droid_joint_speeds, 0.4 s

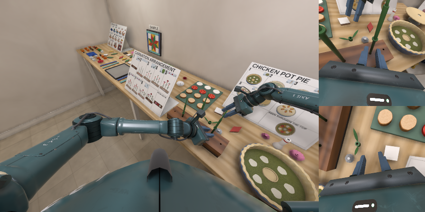R joints 84 64 -108 73 -53 57 -79, 512 -375 64, 15 48 -86, 95 -30 0, 37. L joints 58 6 -92 95 -146 31 28, 372 -233 86, 20 -84 -51, -97 -24 0, 22. Torso joints 456. Base. Head 0 46. Camera 110 0 535, 70 0 -72, 0 -100 0

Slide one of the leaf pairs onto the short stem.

[0.01, 0.03, -0.01, 0.06, -0.02, -0.03, 0.04, 0.67, 0.27, 0.55, 0.01, 0.66, 0.22, 0.19, 0.07, 0.80, 0.001, 0.000, 0.000, 0.000, 0.00, 0.00]
